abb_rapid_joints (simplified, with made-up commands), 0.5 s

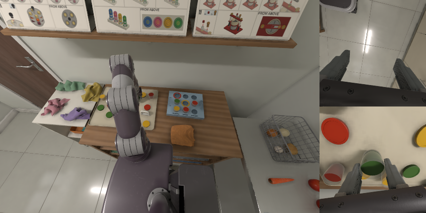R joints 76 43 29 85 0 11 0, 172 -632 79, 5 -20 -98, 97 25 0, 49. L joints 43 18 30 101 0 30 -43, 323 431 192, 0 0 -100, 0 100 0, 94. Torso joints 807. Base. Head -86 57. Camera -53 -71 840, 4 -54 -84, -100 -7 0
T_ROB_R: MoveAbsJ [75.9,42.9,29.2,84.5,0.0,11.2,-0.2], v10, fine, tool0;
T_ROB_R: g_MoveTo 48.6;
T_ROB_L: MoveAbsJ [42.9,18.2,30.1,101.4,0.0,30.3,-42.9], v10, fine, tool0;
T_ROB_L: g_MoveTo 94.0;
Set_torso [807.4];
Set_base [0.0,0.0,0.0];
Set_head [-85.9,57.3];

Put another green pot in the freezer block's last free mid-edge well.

T_ROB_R: MoveAbsJ [89.4,37.7,27.2,86.4,1.4,16.8,-3.3], v300, fine, tool0;
T_ROB_R: g_MoveTo 42.3;
T_ROB_L: MoveAbsJ [42.9,18.3,30.1,101.4,0.0,30.4,-42.9], v10, fine, tool0;
Set_head [-85.8,57.3];
